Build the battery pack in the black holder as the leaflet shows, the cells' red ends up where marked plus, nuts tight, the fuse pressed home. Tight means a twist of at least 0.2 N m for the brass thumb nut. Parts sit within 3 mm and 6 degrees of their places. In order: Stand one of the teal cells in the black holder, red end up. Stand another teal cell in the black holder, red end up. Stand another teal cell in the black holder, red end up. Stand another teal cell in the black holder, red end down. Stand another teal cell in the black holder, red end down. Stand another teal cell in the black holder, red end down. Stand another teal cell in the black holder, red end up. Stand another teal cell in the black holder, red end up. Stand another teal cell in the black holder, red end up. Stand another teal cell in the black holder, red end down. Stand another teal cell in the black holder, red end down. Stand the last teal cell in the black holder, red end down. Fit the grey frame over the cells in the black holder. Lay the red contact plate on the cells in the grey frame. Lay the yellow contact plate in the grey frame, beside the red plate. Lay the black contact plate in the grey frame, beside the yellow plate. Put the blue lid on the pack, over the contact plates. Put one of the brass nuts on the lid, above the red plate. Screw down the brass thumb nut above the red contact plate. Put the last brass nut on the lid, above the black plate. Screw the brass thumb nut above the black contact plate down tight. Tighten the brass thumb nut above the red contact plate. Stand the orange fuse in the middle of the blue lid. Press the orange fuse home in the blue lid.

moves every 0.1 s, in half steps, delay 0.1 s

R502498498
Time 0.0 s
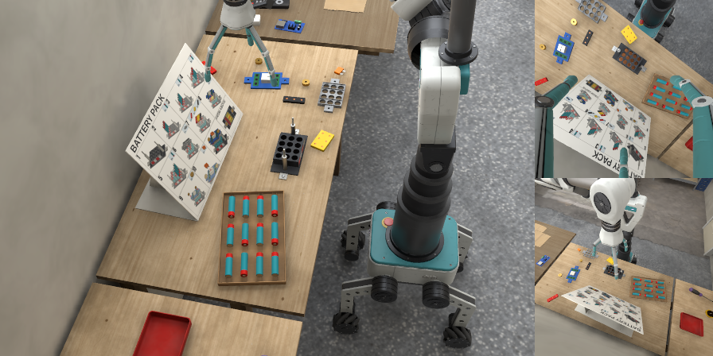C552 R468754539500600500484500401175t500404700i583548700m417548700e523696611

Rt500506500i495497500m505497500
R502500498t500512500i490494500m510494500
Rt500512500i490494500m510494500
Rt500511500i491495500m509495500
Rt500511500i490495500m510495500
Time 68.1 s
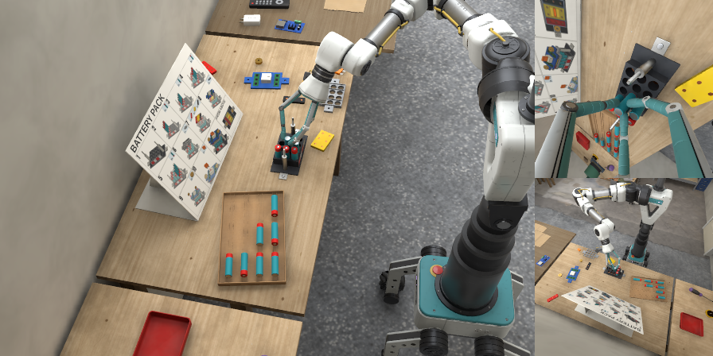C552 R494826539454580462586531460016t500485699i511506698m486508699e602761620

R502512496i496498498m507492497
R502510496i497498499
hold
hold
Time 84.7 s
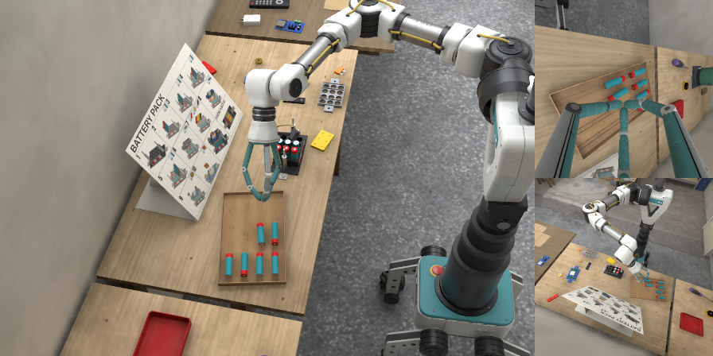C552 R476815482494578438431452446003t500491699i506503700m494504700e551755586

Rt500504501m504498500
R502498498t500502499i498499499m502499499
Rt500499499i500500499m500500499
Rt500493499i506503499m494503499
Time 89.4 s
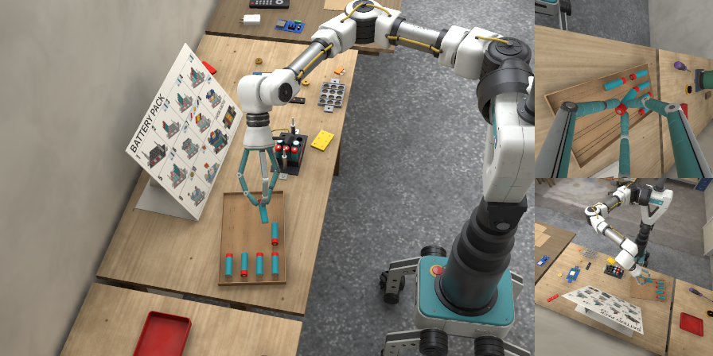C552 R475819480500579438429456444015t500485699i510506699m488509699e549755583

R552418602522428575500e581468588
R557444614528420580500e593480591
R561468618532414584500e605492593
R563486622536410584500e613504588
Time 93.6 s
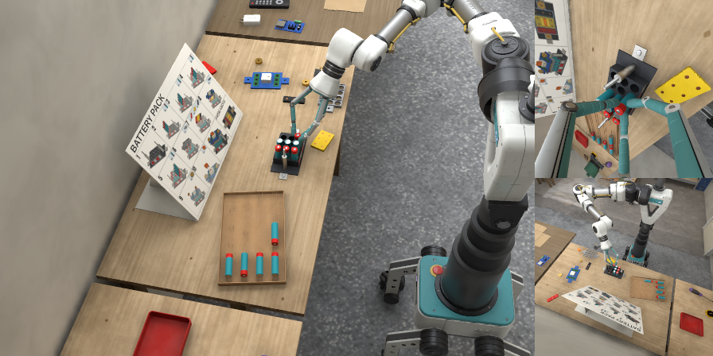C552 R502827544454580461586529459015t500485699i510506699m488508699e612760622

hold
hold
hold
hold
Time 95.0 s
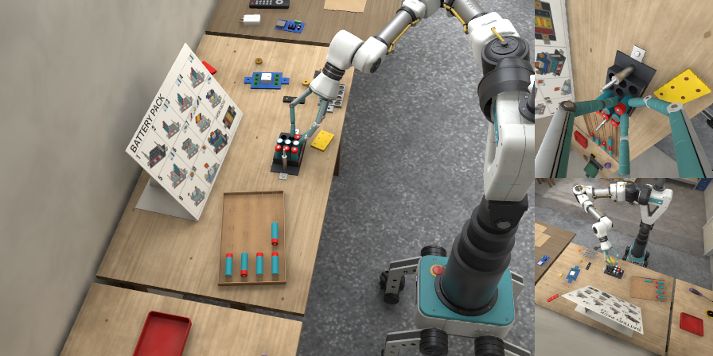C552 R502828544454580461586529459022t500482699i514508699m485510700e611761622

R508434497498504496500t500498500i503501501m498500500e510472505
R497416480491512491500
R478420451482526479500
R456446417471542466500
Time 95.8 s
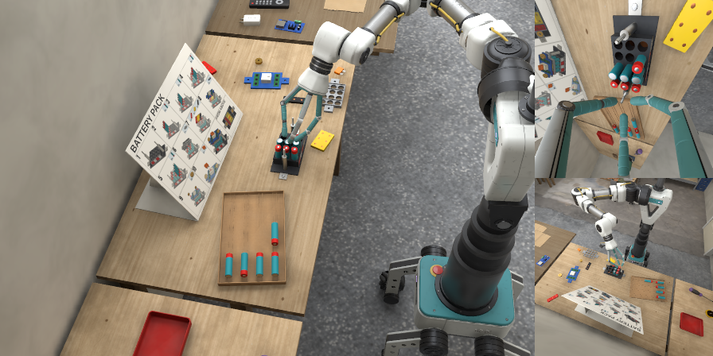C552 R495814529461582457574499432027t500480699i517510700m483510700e594758618

R430496371460566443500e374506425
R430498371462566443500e380508419
R428496371466566440500e385508410
R428498371468566440500e391504404
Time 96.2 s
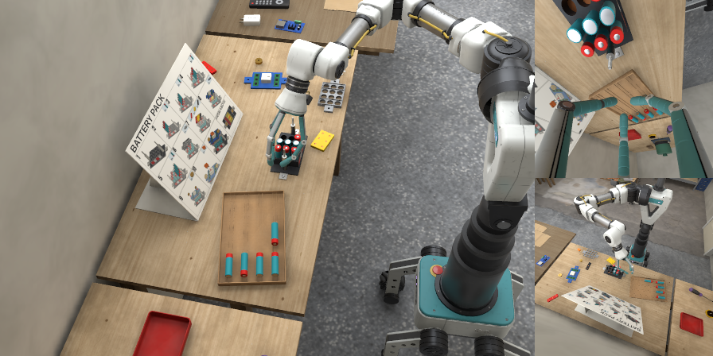C552 R483814508471582450539463416027t500480699i517510700m483510700e572758606

R428496369469566438500
R430498369471566438500
R430498371473566436500
R430498371475566436500
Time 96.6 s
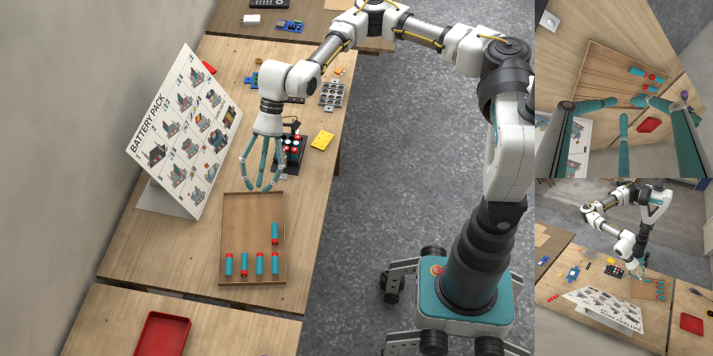C552 R472813486480581445490442419027t500480699i517510700m483510700e554759589

R430500371477566434500e424502365
R430504371477566434500e429502355
R435522380481560437500e443508354
R446554398484550447500e456528365
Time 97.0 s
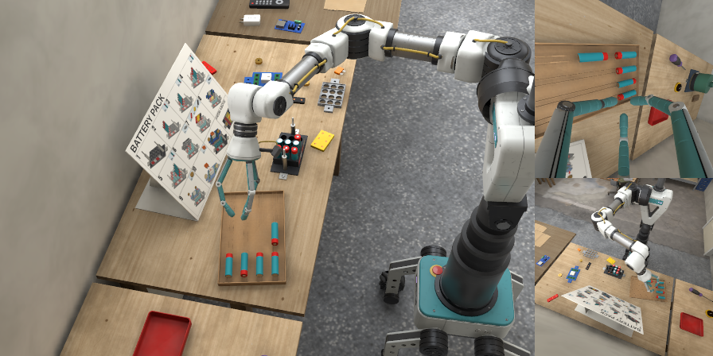C552 R462814468488579440447444436027t500480699i517510700m483510700e540759567

R460578425489538461500e472542390
R477584456494524476500e487544429
R490566479
hold
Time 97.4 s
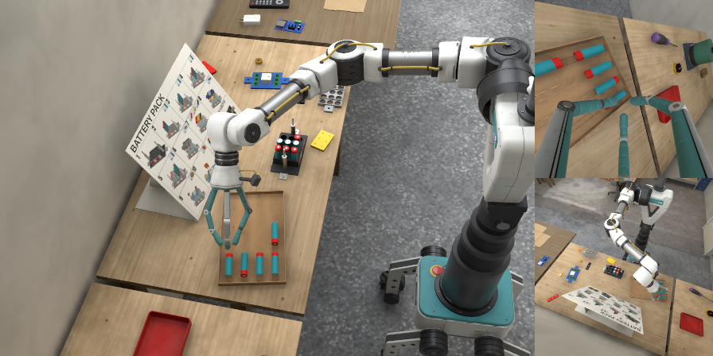C552 R453824451495576436417461460027t500480699i517510700m483510700e535764548

R502516498
hold
hold
hold
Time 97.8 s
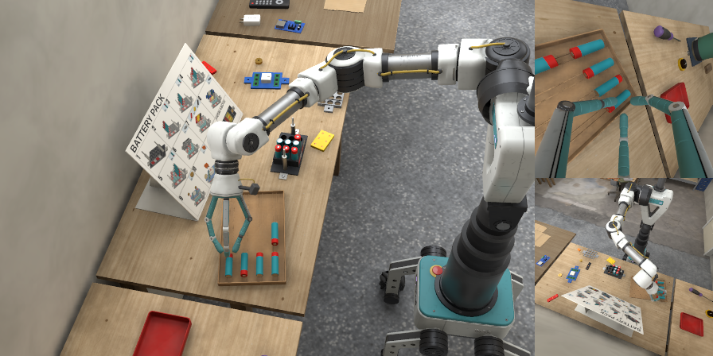C552 R453829450495576436416462462027t500480699i517510700m483510700e535767546

R504514500
R504528500
R504540500
R504540500
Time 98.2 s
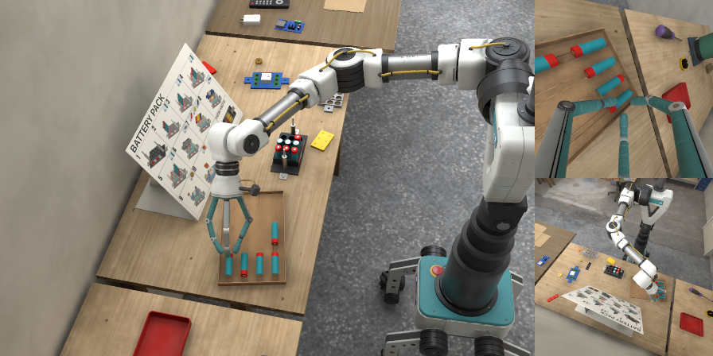C552 R453831450495576436416462462027t500480699i517510700m483510700e535768546

R504536498
R504532498t500503500i497498500m503498500
R502522498t500505500i495497500m505497500
Rt500505500i495497500m499500500
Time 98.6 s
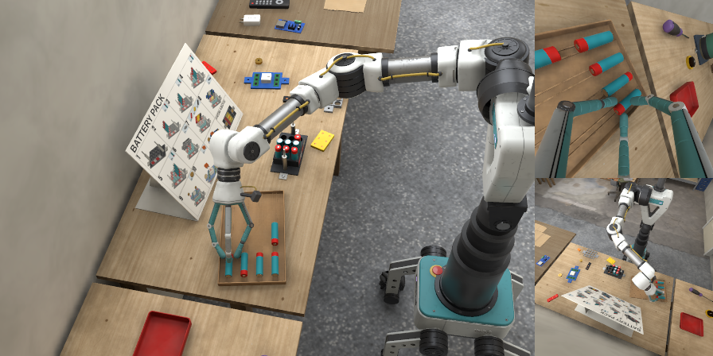C552 R453837451495576436416462462024t500481699i517509700m485509699e535772545

Rt500505500i499500499
Rt500503499i493496498m503496499
Rt500506497i489493496m508492497
R502508496t500506497i487492495m509491497
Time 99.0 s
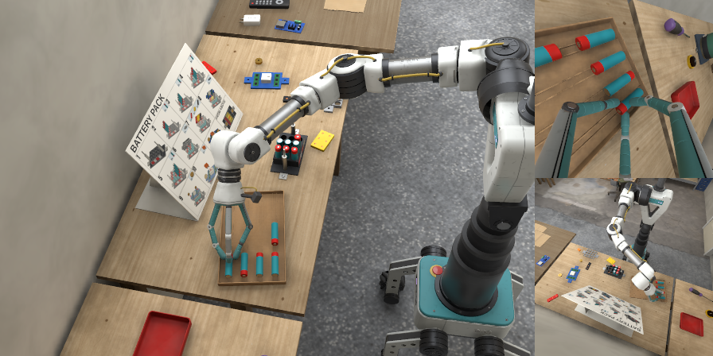C552 R453838451494576435416461462019t500485700i515509700m488510699e535772545

hold
Rt500508498i486493496m510492497
Rt500509497i485492495m511491496
hold
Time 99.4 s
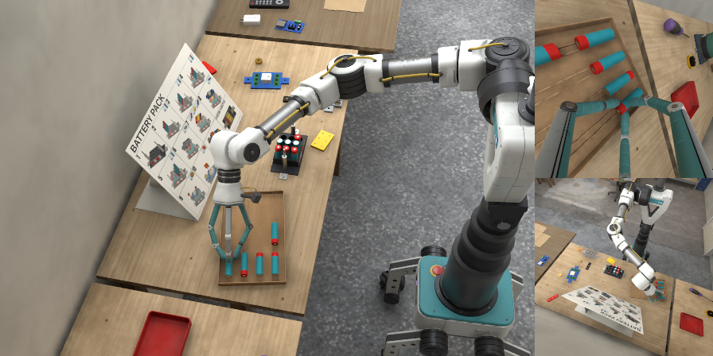C552 R453838451494576435416461462018t500485699i514508699m489509699e535772545

R504496498
R504474498
R504450500502500500500e497468510
R504426502502498502500t500507498i492497498m512492495
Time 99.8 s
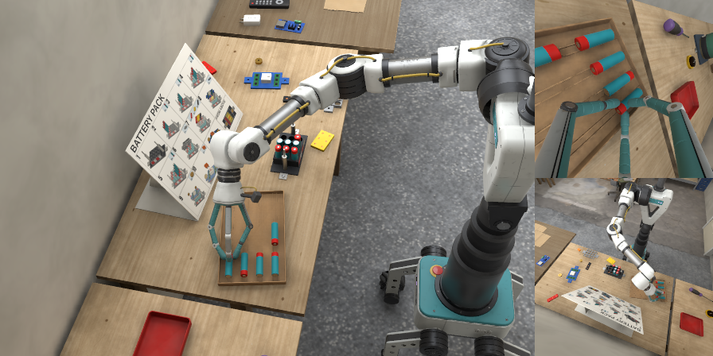C552 R453838451495576435416462462016t500485699i511506698m488509699e535772545

R509406511503494508500t500506498i498500500m510492496
R516390521505490514500i502502501m509491496
R521380535507484520500i501502501m508490496
R527376546508478525500e513436565
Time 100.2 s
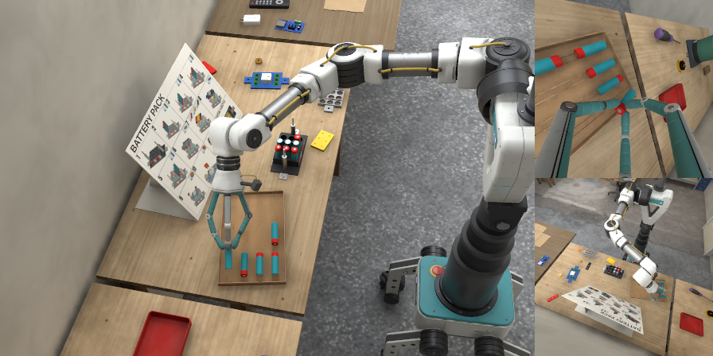C552 R454824452494577436418459459013t500485699i508505698m490509699e535765550

R535386562510470533500
R544404579515460541500i499499500m506489496
R553430596520452549500
R558456610524446556500e557480614
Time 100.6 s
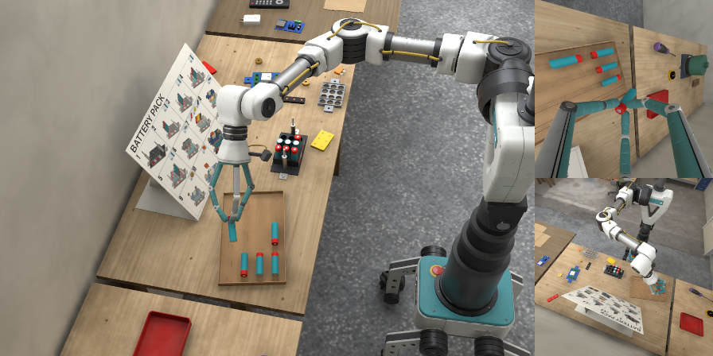C552 R458806462489579439434449445014t500485699i509506698m490509699e538755563

R563478616526442558500e565490616
R563490620528440558500e572494613
R565496620530438558500t499508498i501500500m507489496e578498609
R565496620532438556500e584500602
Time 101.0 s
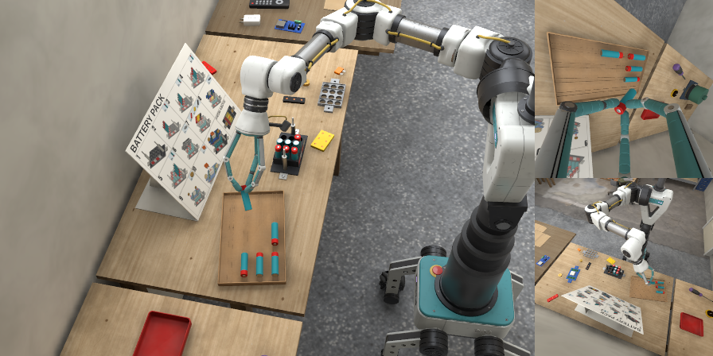C552 R467801481481582446472443423014t500484699i509505698m489508699e549752582

R565498620534438554500e589500598
R563498620536438554500e595500591
R563498620540438551500t500506498i497498498m506493497e601500587
R563498618542436551500t500505499i498499499m504494498e604500581
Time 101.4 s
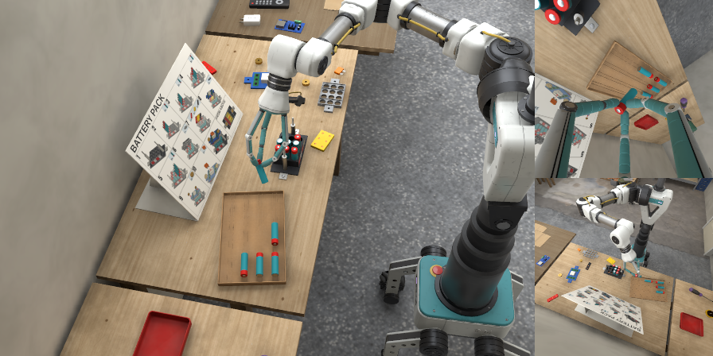C552 R476801502472584453518457412014t500484699i509505698m489508699e563752599

R565498618544436549500i499500500m504493498e610500576
R565498618544436547500t500507498i499499500m505492497e618500572
R563502620545438545500t500508498i497498500m506491497e625502567
R563510618545438543500i497498499
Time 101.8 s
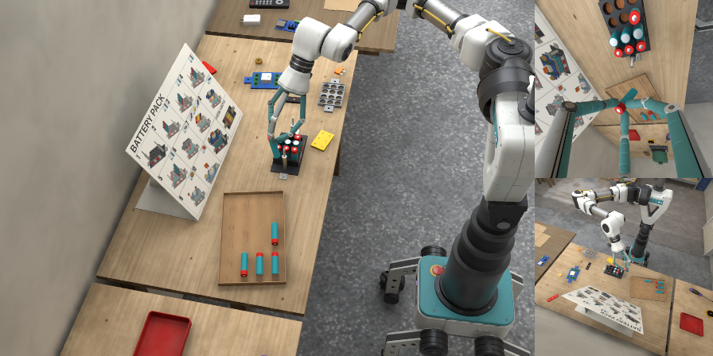C552 R486801522462584461557488419014t500484699i509505698m489508699e581752612

R556516604543444537500m507491497
R546520583536456529500i498499499
R532516556526470520500
R518510529515484511500
